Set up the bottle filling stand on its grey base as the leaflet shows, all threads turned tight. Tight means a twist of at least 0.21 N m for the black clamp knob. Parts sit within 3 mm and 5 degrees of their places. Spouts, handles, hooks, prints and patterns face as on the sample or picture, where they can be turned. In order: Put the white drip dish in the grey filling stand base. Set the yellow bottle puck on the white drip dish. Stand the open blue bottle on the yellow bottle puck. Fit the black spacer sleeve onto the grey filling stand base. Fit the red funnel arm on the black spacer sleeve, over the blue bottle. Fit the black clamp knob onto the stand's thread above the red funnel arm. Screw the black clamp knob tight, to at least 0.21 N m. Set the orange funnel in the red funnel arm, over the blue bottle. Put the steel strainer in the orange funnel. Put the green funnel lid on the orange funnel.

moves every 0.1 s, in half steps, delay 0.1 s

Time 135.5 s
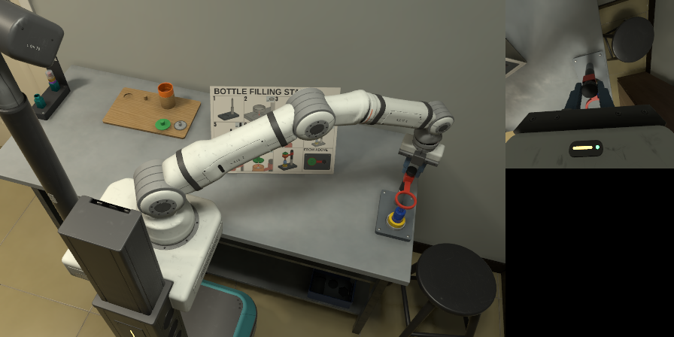C551 R621767458500600500589500454028e534682436

R498498501501580502500
R498498501501568502500
R498498501500540500500
R498498501500524500500
R498498501500520500500
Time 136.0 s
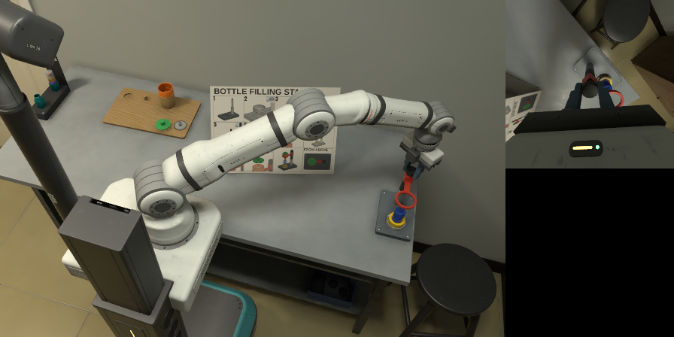C551 R621767458500600500555500416028e534682436

R498498501500520500500
R498498501500522500500
R498498501500534500500
R497498502500548500500
R497498502501558502500
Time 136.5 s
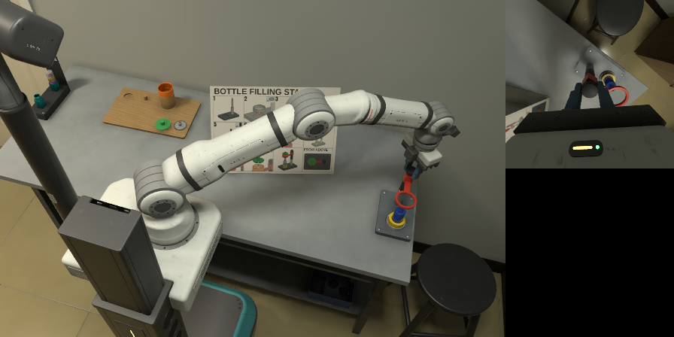C551 R621767458500600500536500407028e534682436

R497498502501560502500
R498498504501560502500
R498498504500560500500
R498498504500560500500
R498498504501560502500
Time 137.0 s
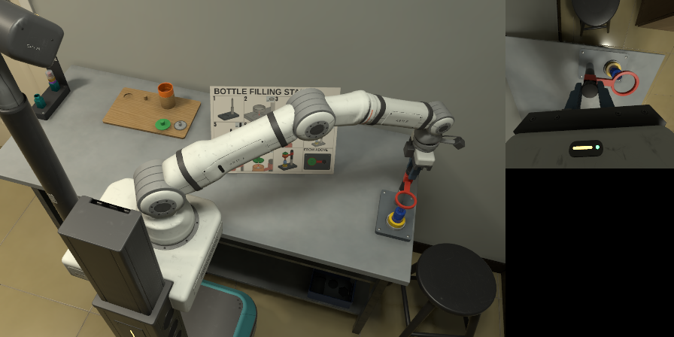C551 R621767458500600500485500401028e534682436

R498498504501558502500
R498498504501556502500
R498498504500544500500
R498498504500530500500
R498498504500522500500
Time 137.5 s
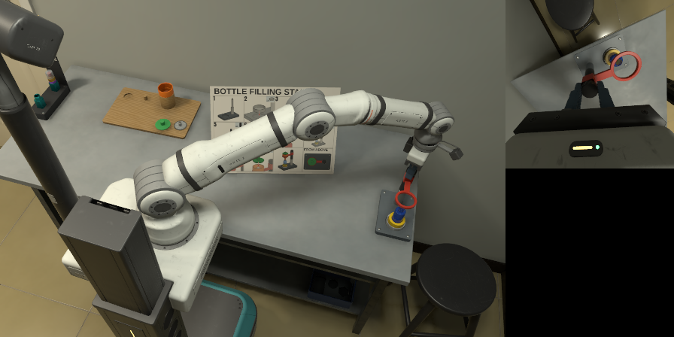C551 R621767458500600500441500419028e534682436

R500500500500492500500
hold
R500500500500490500500
hold
hold
